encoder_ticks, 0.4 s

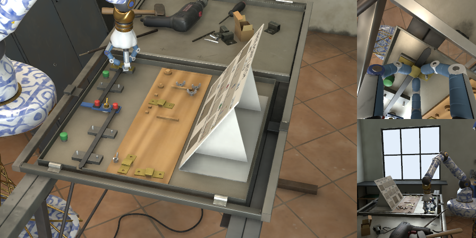R joints -9 34 38 107 -24 50 60, 391 280 921, -6 0 -100, 100 0 -6, 24, tips 0 -20 132, 17 8 131, -18 10 132. Torso joints 542. Base. Camera 1014 -1362 2024, -20 77 -61, 97 26 1
1942,2437,2483,3270,1774,2611,2725,24,0,-20,132,17,8,131,-18,10,132,542,0,0,2048

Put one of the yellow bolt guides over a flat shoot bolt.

1942,2437,2483,3270,1774,2611,2725,21,0,-19,132,16,9,131,-17,9,132,542,0,0,2048
